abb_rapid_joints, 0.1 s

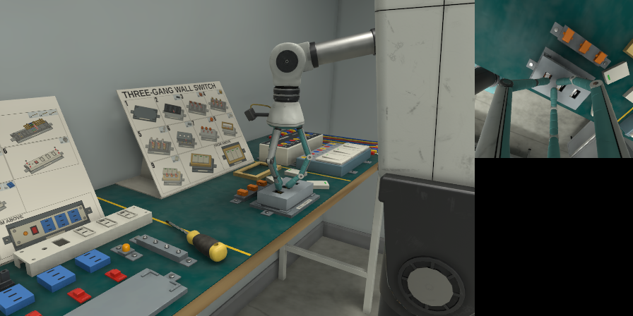R joints 41 81 -56 108 -102 77 -65, 391 -399 52, 0 0 -100, 2 -100 0, 15, tips 0 -17 196, 10 6 195, -11 6 195. Torso joints 397. Base. Camera -28 353 359, 57 -77 -27, -80 -59 1
MoveAbsJ [40.7,81.0,-55.8,108.3,-102.2,77.3,-64.5], vmax, fine, tool0;
g_MoveTo 14.9;
Set_thumb [0.0,-16.6,195.9];
Set_index [10.4,6.0,194.7];
Set_middle [-11.2,6.4,194.8];
Set_torso [396.8];
Set_base [0.0,0.0,0.0];

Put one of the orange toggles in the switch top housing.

MoveAbsJ [41.8,80.9,-55.1,108.2,-101.4,79.1,-67.0], vmax, fine, tool0;
g_MoveTo 34.8;
Set_thumb [0.0,-25.6,199.3];
Set_index [22.1,12.6,199.4];
Set_middle [-22.8,13.0,199.4];
Set_base [0.0,-0.1,0.0];
